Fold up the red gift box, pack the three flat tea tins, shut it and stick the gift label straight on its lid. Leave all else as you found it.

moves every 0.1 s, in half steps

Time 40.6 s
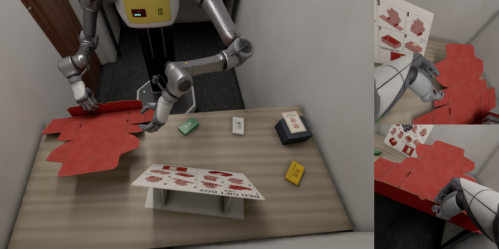C561 R373717400532594489517483403000t518547631i522560634m507560634r488561630e344699513 L450674354422560515492466594043t514479634i525420635m506420635r489419631e555652428

Rt503533481
Rt503533481
Rt503533481 L501502502501498502500t500497500i500502500m500502500r500502500
Rt503532481m499488494 L503524503505482513500t500495500m500501500r500503500
Rt503532481 L506548504510464524500t501488498i499506499m500503499
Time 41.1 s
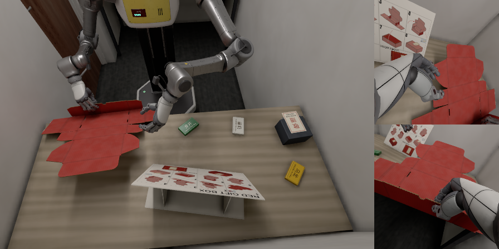C561 R373717400532594489517483403000t518547631i522560634m507561635r488561630e344699513 L450676354419558512489465593039t514477634i525421635m506421635r489420631e555655430

Rt503532481 L506562504510456530500t500498500i500501500m500501500
Rt502532481 L501562502510456530500t499503500
R498502501t502532481 L494564500511456532500
Rt502532481 L488562498514456533500
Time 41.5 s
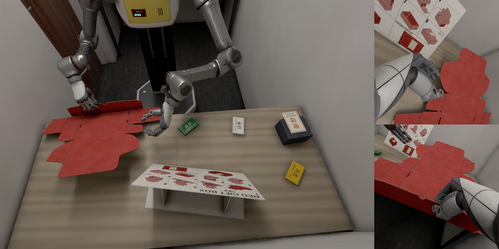C561 R373717400532594490517483403000t518547631i522560634m506560634r488561630e344699513 L450688353408538489470453583037t514475634i525422635m506422635r489422631e548677443

Rt502532481 L476562495514458535500
Rt502532481 L463560489515464537500e405580554
R500500500t502532481 L440550479514476535500e403552526
Rt502532481 L422536473514488533500t500499500i500502500m500502500r500501500e410524497
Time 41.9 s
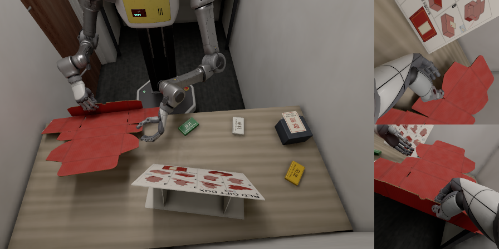C561 R373717400532594489517483403000t518547631i522560634m506560634r488561630e344699513 L442699349406517470466436569038t514476634i525422635m506422635r489422631e530693453

Rt502532481 L430516477512500523500t500496500m500501500e438500480
Rt501532482 L448502484510506513500t501488498i499507499m500503499r500504500e466486470
Rt501532482 L461494490507508508500t500499500i500502500m500502500r500503500
Rt501532481i499478489 L462494492507510506500t500499500i500503500m500504500r500504500
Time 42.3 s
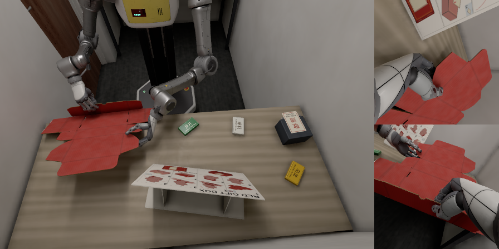C561 R373717400532594490517483403000t518547631i522560634m506560634r488561630e344699513 L430701345404506473477427564027t515469633i524427635m506425635r489425631e521692448

Rt501532481 L462494492507510506500t500500501i500502500m500504500r500504500
Rt501532482 L465494493507510506500i500504500m500504500r500505500
Rt501532482i497479490 L479496496506506504500t500497500i500504500m500504500r500505500
Rt501532482 Lt501497500i500504500m500504500r500505500
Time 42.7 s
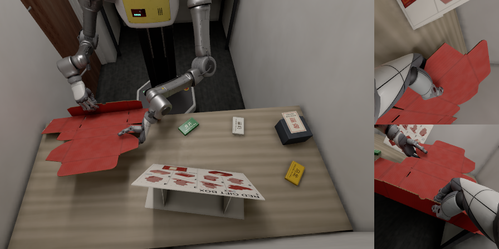C561 R373717400532594490517484403000t518547631i525560634m506560634r488561630e344699513 L422700343402504479484423562023t515469634i525431635m506429635r489430631e518688443

Rt501532482i496480490m499488493 Lt501497500i500504500m500504500r500505500
Rt501532482i494481491 Lt500497500i500504500m500504500r500505500
Rt501532481 Lt500497500i500504500m500504500r500505500
Rt501532482i495480490 Lt501497500i500504500m500504500r500505500
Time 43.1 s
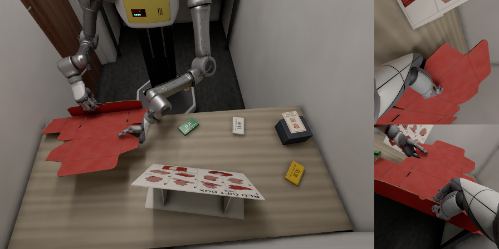C561 R373717400532594490517484403000t518547631i526560634m505560634r488560630e344699513 L422700343402504479484423562014t516465634i525436635m506435635r489437631e518688442

Rt501532482r500497499 Lt501497500i500504500m500504500r500505500
Rt501532482i497479489 Lt501497500i500504500m500504500r500505500
Rt501532482i501477489 Lt501497500i500505500m500504500r500505500
Rt500532482i500478489 Lt501497500i500505500m501504500
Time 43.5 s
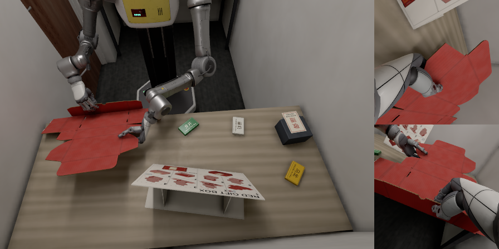C561 R373717400532594490517484403000t518547631i523560634m505560634r488561630e344699513 L422700343402504479484423562006t516462634i525439635m506439635r489442632e518688442

Rt500532482i497479490 Lt501497500i500505500m501504500
Rt500532482 Lt500499500i500502499m500502500
Rt500532482 Lt502483494i498510496m499504498r500502500
Rt500532482 Lt504467484i496519490m499507495
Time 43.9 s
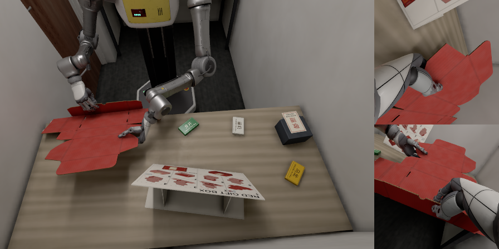C561 R373717400532594490517484403000t518547631i525560634m505560634r488560630e344699513 L422700343402504479484423562001t517461634i525442636m507443635r489445631e518688442

Rt500532482i496479489 Lt506459476i495524487m499510494
Rt500532482 Lt505462478i496525486
Rt500532482 Lt505462479i497527486m500510495r500502500
Rt500532482 Lt504463479r500507496
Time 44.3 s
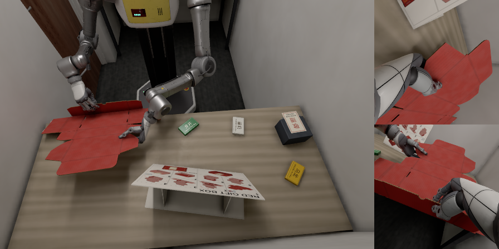C561 R373717400532594489517484403000t518547631i527559634m505560634r488560630e344699513 L422700343402504479484423562000t518456633i524443635m506445634r489446632e518688442

Rt500532482 Lt504463479i495526486r500508496
Rt500532482 Lt504462479
R503498501t500532482 L502496499t504462478r500505497
R506486504495494504500t500532482 L504490494498502501500t504462478
R510474504490488508500t500532482 L509482485t504462478
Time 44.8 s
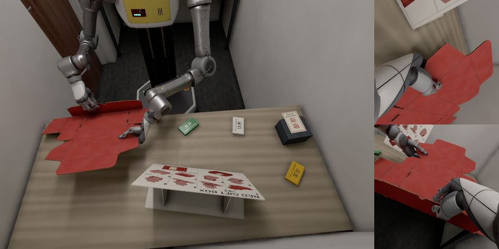C561 R373716400531594489518483403000t518547631i527559634m505560634r488560630e344699513 L423700343402504480484423562000t517457633i525443635m507445634r489447631e519687442

R514466503482492514500t500532482 L517478474501500502500t504462478
R516468498475502519500t500532482m501489494 L524480464505500502500t504462478
R520474492470508521500t500533481 L530488458508500499500t504462478e516458459
R523484487468510522500t500533481i494479489 L534494456510500498500t504462478
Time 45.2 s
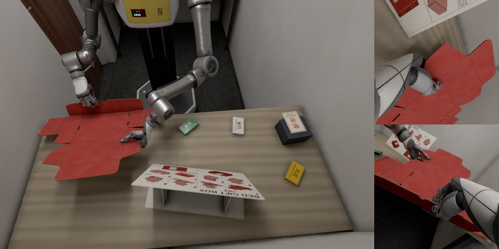C561 R376710398520594473521469407000t518546632i527559634m506560634r488560630e350701516 L427697335402503480485421559000t517457633i525443635m507445634r489447631e521681436

R519498484466508516500t500534481 L533504459508500499500t504462478
R517512482466504507500t500534480m499489494 L530510462506498498500t504462478
R512520487472502501500t500534480 L524516473501498497500t504462478
R507522491478502498500t500534480 L517520484497498497500t504462478
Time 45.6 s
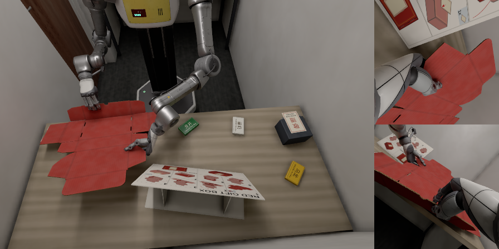C561 R379711393513586451520450416000t518546632i525558634m506560634r488560630e362704522 L432699327402505479484419556000t517457633i525443635m507445634r489447631e522676431

R505514496t500534480 L510512492t504462478
R503508501t500534480 Lt504462478
Rt500534480 Lt504462478
Rt500534480 Lt504462478
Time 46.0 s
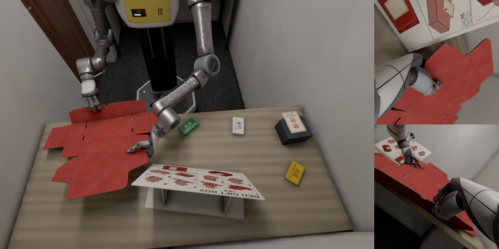C561 R380712393514583447520445419000t518545632i525558633m506559634r488560630e364704524 L433701326402505479483419557000t517457633i525443635m507445634r489447631e521676430

Rt500534480 Lt503463479
R503506501500500500500t500534480 L500496506496502500500t503463478
R502510506493502499500t500534480r501498500 L496488517481504495500t503463478
R504514509487502499500t500534480 L492482529461508490500t503463479
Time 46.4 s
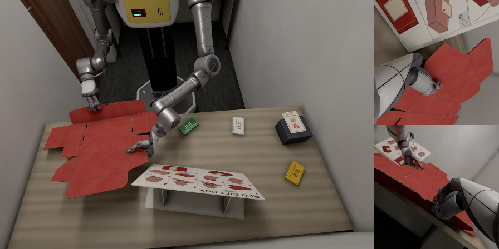C561 R380713393514582445519443420000t518545632i525558633m506559634r488560630e364703526 L433700327402506479482423561000t518456633i525443636m507445634r489447631e522677431

R504516509486502497500t500535480 L486488545449510486500t503463479
R502516506486502497500t500535480r500497499 L481498560441512483500t503463479i494527485
R501518502488502498500t505536479i496482491m500491495r500495498 L473490578436510481500t503464479
R502522499492500497500t505535479 L469480593435508479500t505462478i494525487
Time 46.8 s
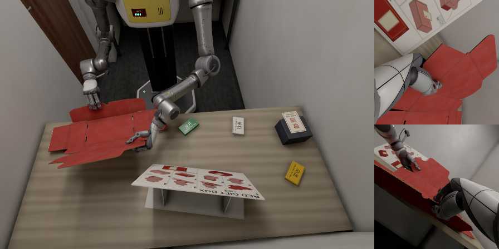C561 R379713395515575435517434427000t518546632i525558633m506559634r489560631e366702531 L432697337402511482479456587000t518456633i524443635m507444634r488446631e523688443

R504522498492500497500t504535479 L470480601437506478500t505462478
R504520498493500499500t504535480 L473490597441504477500t505462478
R506522498490500497500t504534480 L476506594443502476500t505462478i495523488r501510495
R504522498485500495500t504534480 L476522590443502476500t505462477
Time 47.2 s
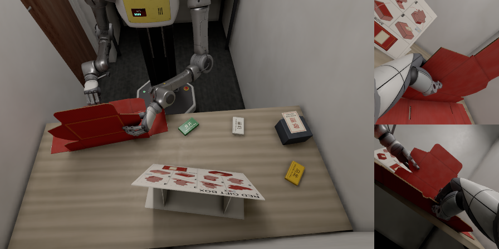C561 R379714396517570430516428432000t518547632i523559633m506560633r489560631e364700533 L427694357405519477477502597000t517457633i525445635m507443635r489442633e516702465

R502522499483500496500t504534480 L477536583445500475500t505462478i495521489m498512493r500513494
R502520499485502495500t504534480 L479546576449498475500t505462478
R502520499487502494500t504534480 L482552561456496477500t505462478r500515493
R501518497490500496500t504534480 L486548545466496481500t503470486i497515493m500510495r501511495
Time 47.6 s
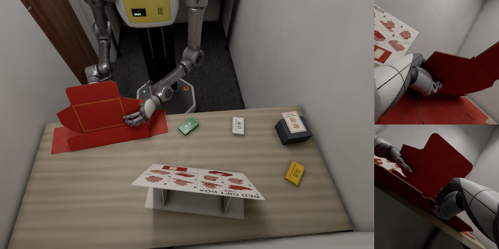C561 R379716396518559422514420442000t518546632i523559634m506560633r489560631e361699535 L423702372409525467479542588000t517457633i525446634m505442635r488439634e503709486

R502510495499500498500t504534480 L494514507497498493500t501489496i499505498m501504498r501505498
R504504490512500502500t504534480 L503478471531500502500t500500499i499498501m501501500r500502499
R507492480531500507500t504534479 L511458442553500509500t500500499i497497501m500500499
R509480475548500511500t504535479 L516454427562498509500t500498499m500501499
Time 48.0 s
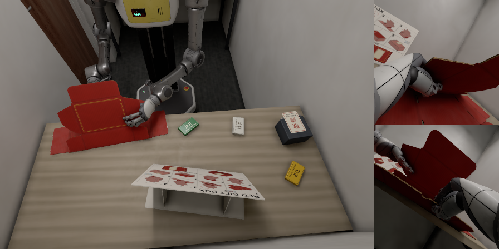C561 R380716395518565426515424437000t518546632i523559634m506560633r489559631e362700534 L424699368409529470479531593002t517461633i525445635m506440636r488436635e509708479

R509472468562500514500t504535479e519536414 L520460421561498507500m500500499r500503499
R507470465570500513500t504535479e476530372 L523472419556500505500t500500499i500496500m500497500r500500499
R501476465566494499500t504535479 L526488420549500499500t499505500i500491500m500493500r500494499e548428384
R496484469557488481500t504535479 L532502424545500495500t499504501i500494500m500496500r500495499e540426397
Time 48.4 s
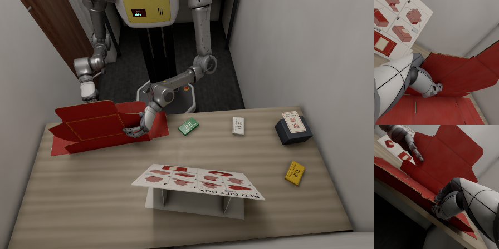C561 R381711389515591462521460411000t518546632i523559634m506560633r489559630e358705511 L428694351408535483478491597006t517461633i525440635m506437635r488435634e522695453

R495492472551484473500t505535479 L545512445539502489500t499505501i500493500m500496500r500495498e546428417
R495494472554484467500t505535479m500491496r500497499 L557520466532504483500t499504501r500499498
R497498467562486462500t505535479m500491497 L572524492521506476500t499506500i500493500m500495500r500496499
R496502465567490458500t505535479e454464376 L583524514511508474500t500503500i500498500m501498500r500500499
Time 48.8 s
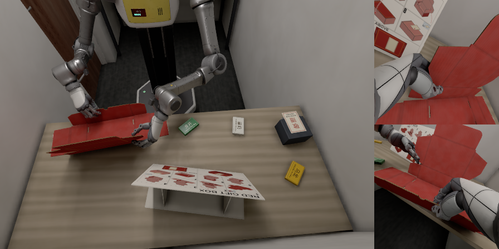C561 R382710384538592501527490404000t518546632i523559634m506560633r489559630e341698488 L440699343412547494478471593019t516467634i525432635m506432635r488430632e533682440

R498504475550494469500t505535479 L584530526505510470500t499504500i500496500m501496500r500497500
R499504487528498484500t505535479i498480490 L578540533501510465500
R499504498512500493500t505535479 L565550538498510462500t499505500i500494500m500494500r500495500
Rt505535479 L549554541496510463500t499508500i500492500m500492500r500493500e535488512
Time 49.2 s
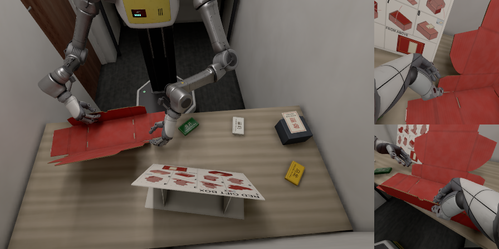C561 R382709381550583523530509405000t518546632i524559634m506560633r489559630e338695475 L457709350426567500478475594028t515472634i525428635m507428635r488427632e546678442

Rt505535479 L528536525496508474500t499508500i500492500m500492500r500492500
Rt505535479 Lt499505500
Rt505535478 L501502502
Rt505535478
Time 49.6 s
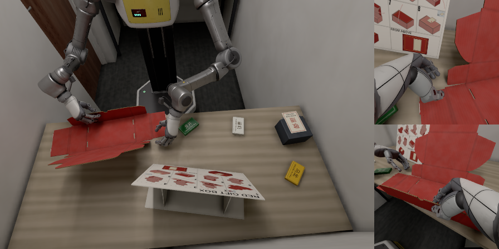C561 R382709381551583523529509405000t518546632i525559634m506560633r489559630e338694475 L460714353434575501478479595043t514479634i525420635m507420635r488419632e549676443

Rt505535479
Rt505535479
Rt505535479 L498498501
Rt505535479
Rt505536479 L498498501
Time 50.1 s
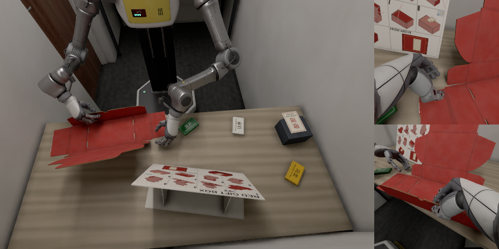C561 R382709381551583523529509405000t518546632i525559634m506560633r489559630e338694475 L460714353434575501478479595043t514479634i525420635m507420635r488419632e549676443

Rt505536479
Rt505536479
Rt505536479
R502502504504502498500t505536478
R503498501t505536478
R503498503t505536478
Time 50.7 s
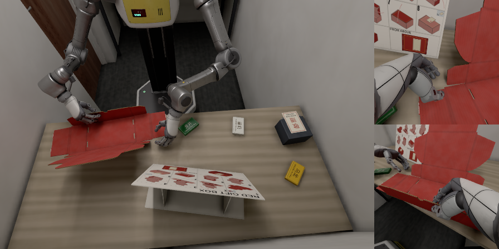C561 R382709381551583524529510405000t518546632i525559634m506560633r489560630e338694475 L460714353434575501478479595043t514479634i525420635m507420635r488419632e549676443

R503498507501498497500t506536478
R502500510501496497500t506536478i496479490
R502506506t506536478
R503508501t506536478
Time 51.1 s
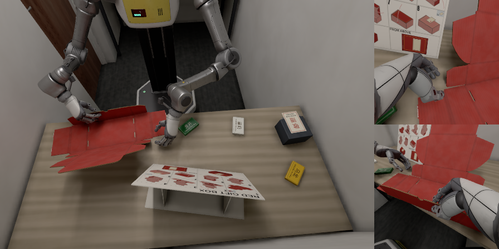C561 R382709382551583524530509405000t518546632i526559634m506559633r489559630e338694476 L460714353434575501478479595043t514479634i525420635m507420635r488419632e549676443

R502510499t506536478i495479489m500492497
R502510499t506536478
Rt506536478
Rt506536478
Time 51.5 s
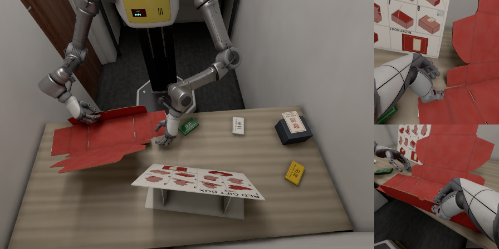C561 R383709381551582524530509405000t518546632i523559634m506559633r489559630e338694475 L460714353434575501478479595043t514479634i525420635m507420635r488419632e549676443

Rt506536478
Rt506536478
Rt506536478 L491500495507500501500
Rt506536478 L478500483519502503500
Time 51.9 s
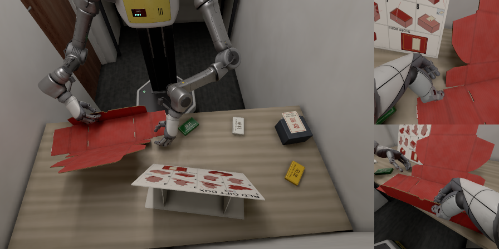C561 R383709381551582524531509405000t518546632i523559634m507559633r489559630e338694475 L460714353433575503478477595043t514479634i525420635m507420635r488419632e548676442

Rt506536478 L463498483521502504500
Rt506536478 L449496491514502503500
Rt506536478r500498500 L454492504
Rt506536478 L476488514
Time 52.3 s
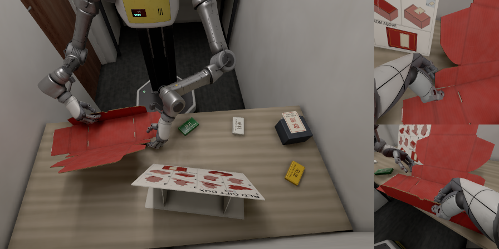C561 R383709381551582524531509405000t518546632i523560634m507559633r489559631e338694475 L450713351432572512480466592043t514479634i525419635m507420635r488419632e541673435

Rt506536478 L486480529492500497500
Rt506536478r500497499 L483472548481502490500
Rt506536478 L464468556476502484500e495518515
Rt506536478 L446468552478498477500e468512496
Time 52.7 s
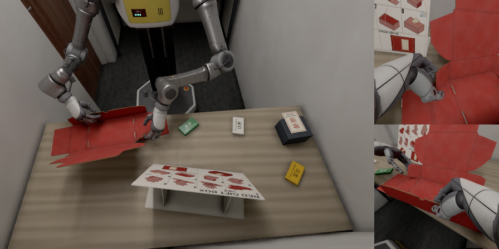C561 R383709381551582524531509405000t518546632i523559634m507559633r489559631e338694475 L445708360439579502478480596044t514479634i525418635m507420635r488419632e541676438

Rt506536478 L426474536483498474500
Rt506536478 L416480512489498474500
Rt506536478 L417492488497498476500i500502500
Rt506536478 L426502467501496476500i500501501
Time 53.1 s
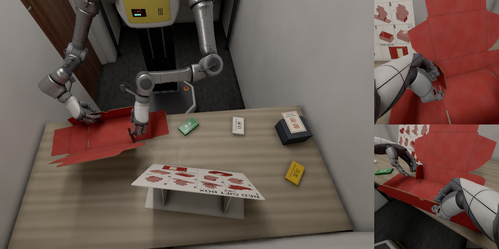C561 R383709381551582524531509405000t518546632i523559634m507559633r489559631e338694475 L429705361454589496473491596043t514479634i524420635m507420635r488419632e525676431

Rt506536478 L441512455504494477500e405460452
Rt506536478 L458518455504492479500
Rt506536478 L476498462504496488500i501499500
Rt506536478 L491456478503502497500
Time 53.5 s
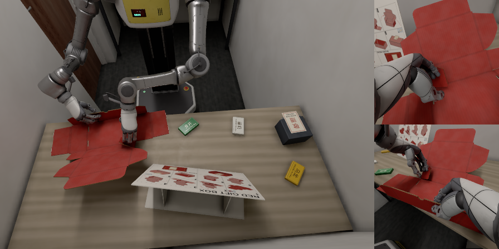C561 R383709381551582524531509405000t518546632i523560634m507559633r489559631e338694475 L422707352466594498469491595043t514479634i525421636m507420635r488419632e508668423

Rt506536478 L510422504497506503500
Rt506536478 L528414536489508505500e554488495
Rt506536478 L544434566478510505500i500499500
Rt506536478 L561462585473510507500
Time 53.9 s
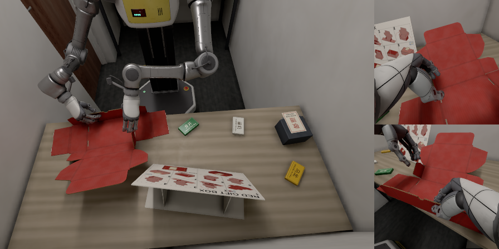C561 R383709381551582524531509405000t518546632i523560634m507559633r489559631e338694475 L428691360463592489475501597043t514479634i525419636m507420635r488419632e518666422

Rt506536478 L562490600476510510500e599550557
Rt506536478 L553504608488508513500e588550563
Rt506536478 L539522607502506516500e569550569
Rt506536478 L527544599512504519500e554552575
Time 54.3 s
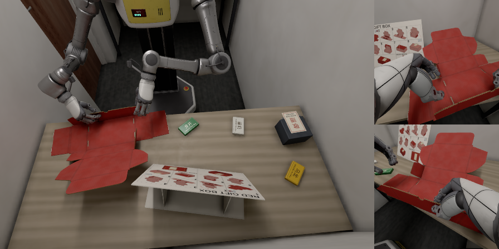C561 R383709381551582524531509405000t518546632i523559634m507559633r489559631e338694475 L437693382453587485479505598043t514479634i525419636m507420635r488419632e535677435

Rt506536478 L517572575514502518500e542552576
Rt506536478 L511598539510500515500e529548572
Rt506536478 L507586491508500510500e517526541
Rt506536478 L507546448509500505500e504494494
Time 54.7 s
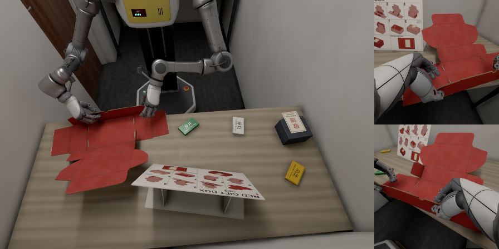C561 R383709381551582524531509405000t518546632i523559634m507559633r489559631e338694475 L439710386445583492479496598044t514479634i525419636m507420635r488419632e542686449

Rt506536478m499493498 L495512424512500502500e485474458
Rt506536478 L474500420513500501500e463466442
Rt506536478 L452500435515498500500
Rt506536477 L436500455516492498500t500498500
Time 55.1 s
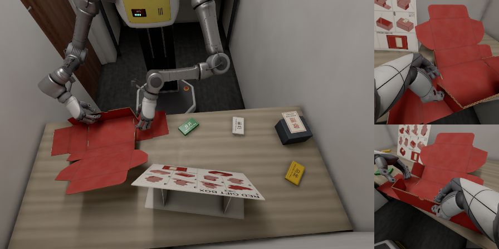C561 R383709381551582524531509405000t518547632i523560634m506559634r489559631e338694475 L433711371444583500478485597045t513481634i525420636m507420635r488419632e535680439

Rt506536478 L432500480517488500500t500497500
Rt506536478 L430502503517486500500
Rt506536478m500492497 L440504522517486500500e432502487
Rt506536478 L449502534515488500500i499500499
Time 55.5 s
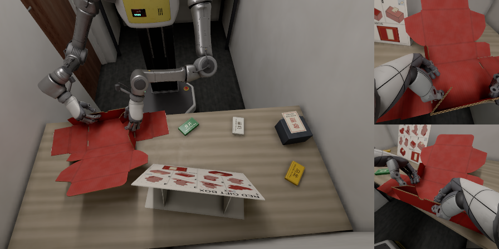C561 R383709381551582524531509405000t518547632i523560634m506560634r489559631e338694475 L419712373444583506469473591041t514477634i525419636m507420635r488419632e519680433

Rt506536478 L470482523504492500500
Rt506536478 L493448494487496499500t500501500
R501510502t506536478 L520418490482498499500t499505500i500497500m500497500r500497500e517478482
Rt506536478 L541408511489498500500t499506500e534478484
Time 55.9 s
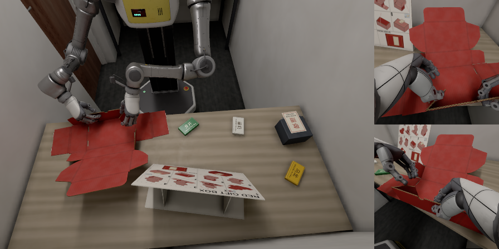C561 R383709381551582524531509405000t518547632i523560634m506559634r489559631e338694475 L419700373444583499466479592045t514479634i524418635m507418635r488417632e516678431

Rt506536478 L562426542494496500500m500497500e553494502
Rt506536478 L583462566493492499500t499504500i500496500m500496500r500497500e570516530
Rt506536478 L594494572483486494500e574530550
Rt506536478 L589510570470482490500t499504500i500495500m500495500r500495500e567536559
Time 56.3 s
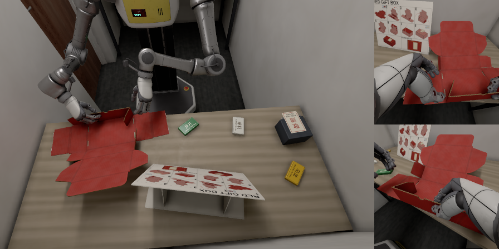C561 R383709381551582524531509405000t518547632i523560634m506559634r489559631e338694475 L436693385447583485459490590054t513484634i524414635m507414635r488414632e529680436

Rt506536478 L577514562461478488500t500502500i500498500m500498500r501498500e550534560
Rt506536478 L563516554458476487500t499505500i500496501m500496500r501495500e535532555
Rt506536478 L553518545458478487500t500502500i500498500m500498500r500498500e523528547
Rt506536478 L548520539458478487500t499505500i500496500m500495500r500495500e519526542
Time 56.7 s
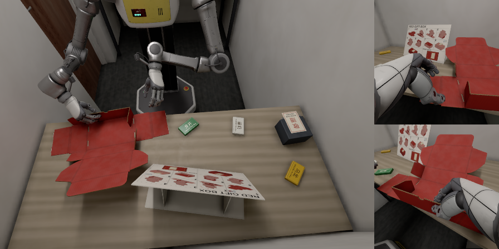C561 R383709381551582524531509405000t518547632i523560634m506559634r489559631e338694475 L450695394460578452445521581062t512488634i524410635m507410635r489409632e538687448

Rt506536478 L547528535458478487500t500502500i500498500m500498500r500498500e515524543
Rt506536478 L547538531458478487500t499505500i500495500m500496500r500495500e512534562
Rt506536478 L547554526461480488500t500502500i500498500m499498500r500498500e513546590
Rt506536478 L548572522466482490500t499505500i500495500m499495500r500495500e514544594
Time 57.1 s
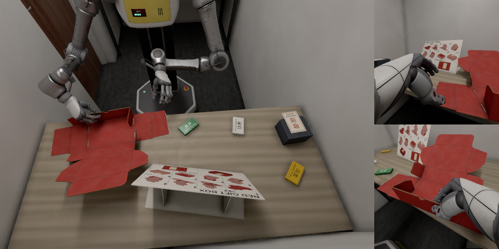C561 R383709381551582524531509405000t518547632i523560634m506559634r489559631e338694475 L460703399475563426437547562070t512492634i525406635m506406635r489405632e541694461

Rt506536478 L544588512473486492500t499506500i500494500m500494500r500494500e514526568
Rt506535478 L535592501485492495500e513512538
Rt506535478i498478488 L523572497493498499500i500498500e508504519
Rt506536478 L511536500
